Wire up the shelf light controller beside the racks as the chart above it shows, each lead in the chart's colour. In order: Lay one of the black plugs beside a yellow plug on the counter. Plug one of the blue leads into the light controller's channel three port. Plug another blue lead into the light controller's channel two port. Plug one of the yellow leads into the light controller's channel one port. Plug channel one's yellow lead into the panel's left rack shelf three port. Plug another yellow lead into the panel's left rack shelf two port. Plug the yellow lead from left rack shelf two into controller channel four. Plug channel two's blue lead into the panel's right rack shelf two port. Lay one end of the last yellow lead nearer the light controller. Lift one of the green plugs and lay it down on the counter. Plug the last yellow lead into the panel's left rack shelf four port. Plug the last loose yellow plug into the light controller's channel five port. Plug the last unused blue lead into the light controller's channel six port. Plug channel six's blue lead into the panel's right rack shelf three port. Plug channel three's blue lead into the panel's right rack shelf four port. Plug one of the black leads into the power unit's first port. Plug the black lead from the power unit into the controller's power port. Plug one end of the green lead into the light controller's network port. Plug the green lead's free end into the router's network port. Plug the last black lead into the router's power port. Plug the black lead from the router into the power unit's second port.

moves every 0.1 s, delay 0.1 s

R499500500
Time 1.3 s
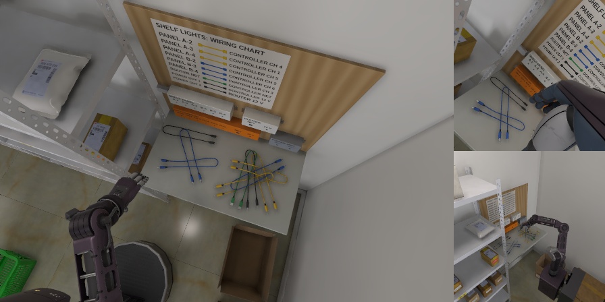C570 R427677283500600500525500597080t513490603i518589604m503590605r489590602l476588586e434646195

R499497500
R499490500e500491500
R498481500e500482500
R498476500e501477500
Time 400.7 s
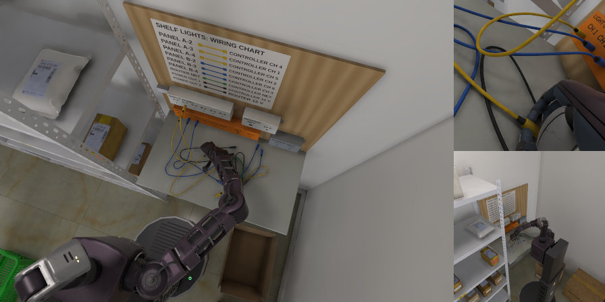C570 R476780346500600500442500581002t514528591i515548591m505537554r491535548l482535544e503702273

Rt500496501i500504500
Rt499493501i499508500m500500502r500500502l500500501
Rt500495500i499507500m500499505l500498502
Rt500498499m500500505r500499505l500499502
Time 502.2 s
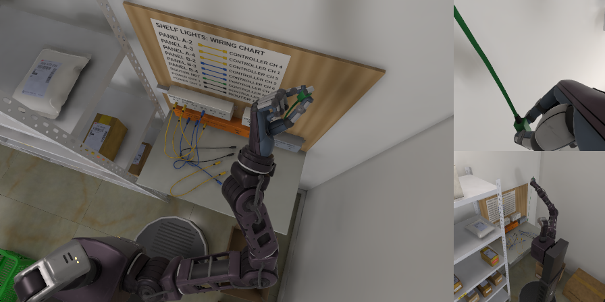C570 R528582305578444529452477585002t513528605i514548606m506538554r491536548l481534544e516663233

Rt503510497i501489496
hold
hold
hold
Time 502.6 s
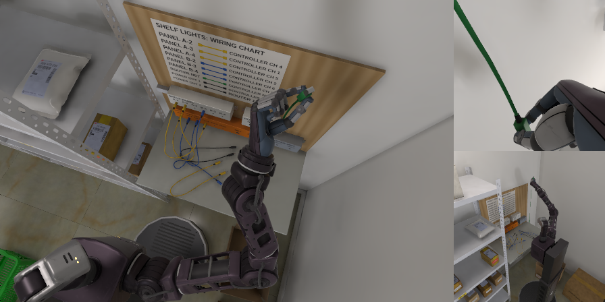C570 R528582305578444529452477585002t514528605i514548606m506538554r491536548l481534544e516663233

hold
Rt500510497
hold
hold
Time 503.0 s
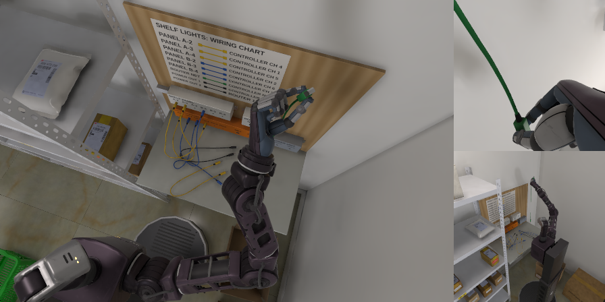C570 R528582305578444529452477585002t515528605i513548606m506538554r491536548l481534544e516663233

hold
hold
hold
hold
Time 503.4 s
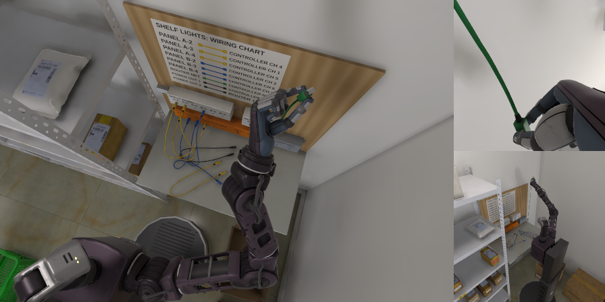C570 R528582305578444529452477585002t514528605i513548606m506538554r491536548l481534544e516663233

hold
hold
Rt499511497
hold
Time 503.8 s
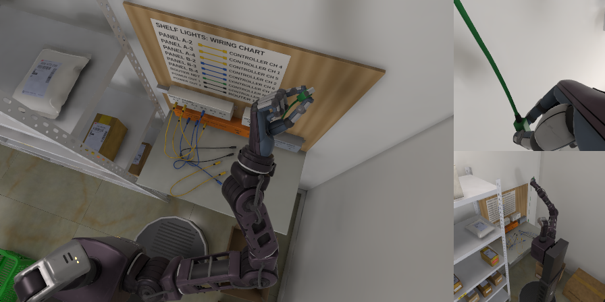C570 R528582305578444529452477585002t514528605i513548606m506538554r491536548l481534544e516663233

hold
hold
hold
hold
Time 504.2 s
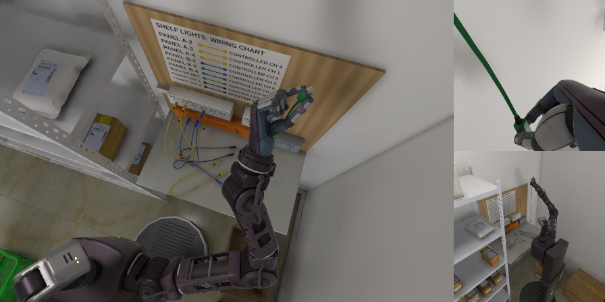C570 R528582305578444529452477585002t512528605i513548606m506538554r491536548l481534544e516663233

hold
hold
hold
hold
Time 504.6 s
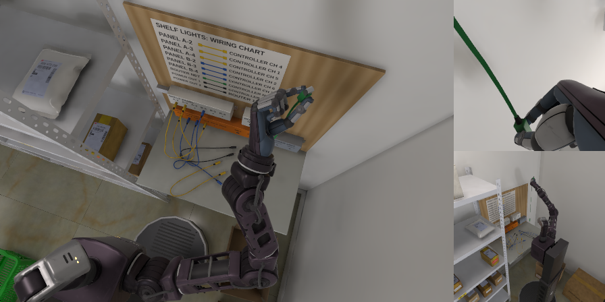C570 R528582305578444529452477585002t512528605i513548606m506538554r491536548l481534544e516663233

hold
hold
hold
hold
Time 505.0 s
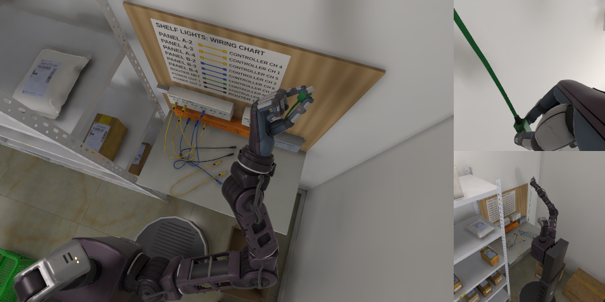C570 R528582305578444529452477585002t512528605i513548606m506538554r491536548l481534544e516663233

hold
hold
hold
hold
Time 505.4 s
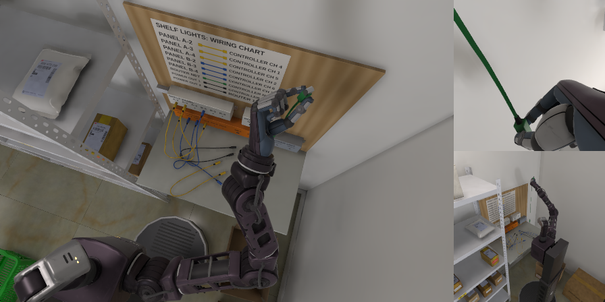C570 R528582305578444529452477585002t512528605i513548606m506538554r491536548l481534544e516663233

hold
hold
hold
hold
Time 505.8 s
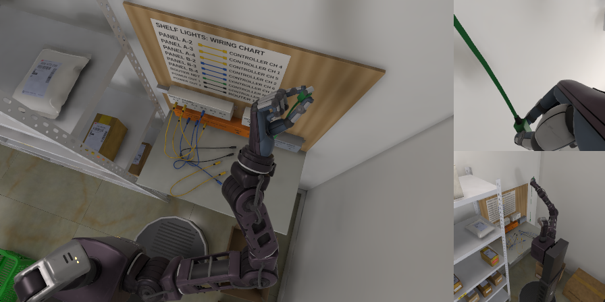C570 R528582305578444529452477585002t512528605i513548606m506538554r491536548l481534544e516663233

hold
hold
hold
hold
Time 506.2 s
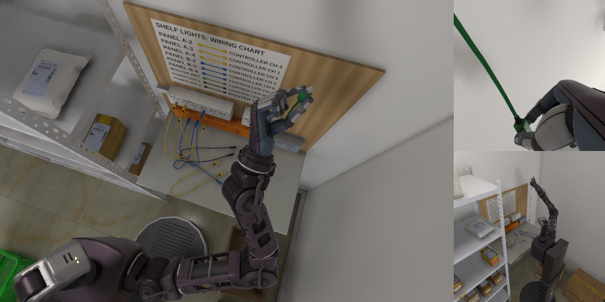C570 R528582305578444529452477585002t512528605i513548606m506538554r491536548l481534544e516663233

hold
hold
hold
hold
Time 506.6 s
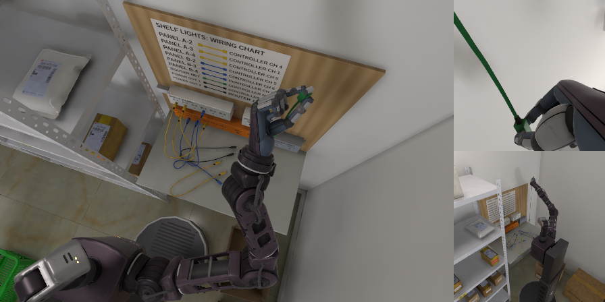C570 R528582305578444529452477585002t512528605i513548606m506538554r491536548l481534544e516663233

R512507504499501503500
R525514508497503506500
R534520511496504508500
R534520510496504508500
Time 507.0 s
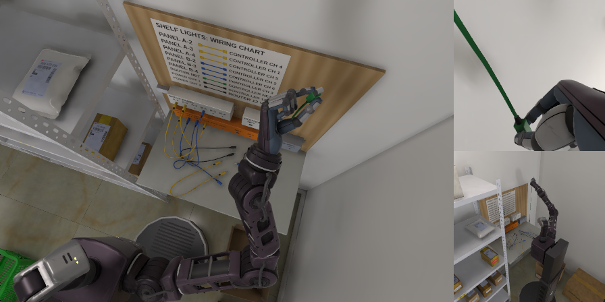C570 R535586306581449528456477587002t512528605i513548606m506538554r491536548l481534544e517664233

R534522511496504508500
R535524511496505508500
R535527511496505509500
R536529511496504509500
